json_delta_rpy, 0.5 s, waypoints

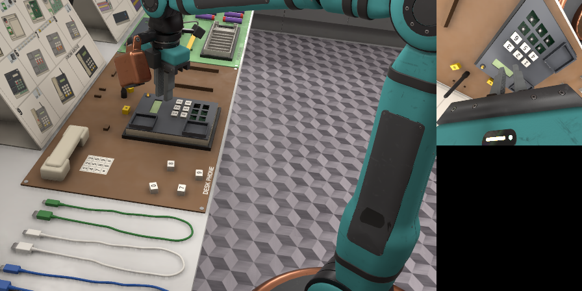R 579 -130 64, -1 0 -100, -97 25 1, 17. Camera 49 745 635, 33 -75 -57, -89 -45 8

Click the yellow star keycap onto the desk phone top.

{"arm": {"position": {"x": 66.7, "y": 25.6, "z": -7.6}, "rotation": {"roll": 0.2, "pitch": -0.6, "yaw": -46.2}, "grip": 0.30}}
